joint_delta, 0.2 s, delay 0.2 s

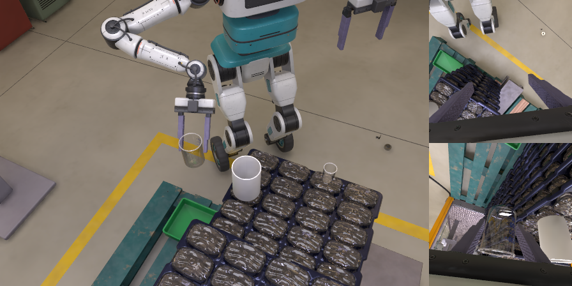R joints 37 81 -64 132 19 -72 92, 454 -407 687, 64 -31 -70, 44 90 0, 72. L joints 114 46 -88 108 -67 103 -115, 397 196 908, 0 0 -100, 0 100 0, 128. Torso joints 317. Camera 1215 -509 1641, -62 14 -78, 31 95 -7

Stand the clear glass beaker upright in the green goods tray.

R510503495503504499498491 L502498503496502504499500 T487
